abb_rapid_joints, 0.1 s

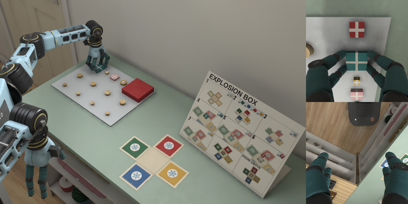R joints 127 40 -91 117 126 -98 -11, 333 -101 294, 0 0 -100, 0 100 0, 112, tips 19 -66 131, 19 66 131, -19 66 131, -19 -66 131. L joints 114 112 -114 64 -97 84 13, 192 738 23, 0 0 -100, 51 86 0, 41, tips 19 28 131, 19 -29 131, -19 -29 131, -19 28 131. Torso joints 633. Base. Camera 738 -625 1121, -14 72 -68, 98 19 0
T_ROB_R: MoveAbsJ [127.3,40.4,-90.8,116.9,126.2,-97.6,-11.3], vmax, fine, tool0;
T_ROB_R: g_MoveTo 111.7;
T_ROB_R: Set_thumb [18.6,-65.8,131.2];
T_ROB_R: Set_index [18.6,65.7,131.2];
T_ROB_R: Set_middle [-18.6,65.7,131.2];
T_ROB_R: Set_ring [-18.6,-65.7,131.2];
T_ROB_L: MoveAbsJ [113.8,112.3,-114.2,64.1,-97.2,84.1,13.4], vmax, fine, tool0;
T_ROB_L: g_MoveTo 40.8;
T_ROB_L: Set_thumb [18.6,27.7,130.6];
T_ROB_L: Set_index [18.6,-29.3,130.9];
T_ROB_L: Set_middle [-18.6,-29.4,130.8];
T_ROB_L: Set_ring [-18.6,27.9,130.8];
Set_torso [632.7];
Set_base [0.0,0.0,0.0];

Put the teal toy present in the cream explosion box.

T_ROB_L: MoveAbsJ [113.5,112.5,-112.9,64.5,-97.6,85.0,13.6], vmax, fine, tool0;
T_ROB_L: g_MoveTo 26.0;
T_ROB_L: Set_thumb [18.7,23.0,129.4];
T_ROB_L: Set_index [18.6,-21.1,129.3];
T_ROB_L: Set_middle [-18.6,-22.5,130.0];
T_ROB_L: Set_ring [-18.6,21.0,129.3];
Set_base [0.2,-0.1,0.0];
